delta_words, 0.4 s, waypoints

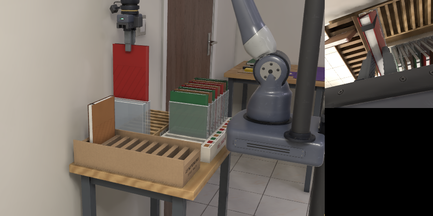R -116 195 1476, 0 100 0, 41 0 91, 17. Base. Camera 564, 0 28 96, 100 -2 0

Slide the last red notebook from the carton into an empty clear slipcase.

R down 108 away 1 tipaway 0 close 6 B500500500
